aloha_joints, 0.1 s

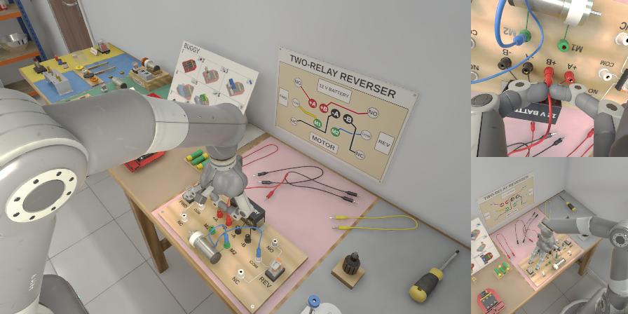R joints 42 24 51 110 -40 66 -96, 547 -1 916, 0 0 -100, -12 99 0, 0, tips 0 -13 157, 30 121 160, 0 9 159, -30 118 162. Torso joints 649. Base. Camera 212 -388 1553, 52 54 -66, 70 -72 -3
[0.741, 0.412, 0.889, 1.922, -0.700, 1.153, -1.684, 0.00, 0.000, -0.013, 0.157, 0.030, 0.121, 0.160, 0.000, 0.009, 0.159, -0.030, 0.118, 0.162, 0.649, 0.000, 0.000, 0.000]

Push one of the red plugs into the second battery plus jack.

[0.743, 0.408, 0.891, 1.917, -0.698, 1.163, -1.691, 0.00, 0.000, -0.010, 0.157, 0.030, 0.120, 0.161, 0.000, 0.003, 0.157, -0.030, 0.116, 0.164, 0.649, 0.000, 0.000, 0.000]
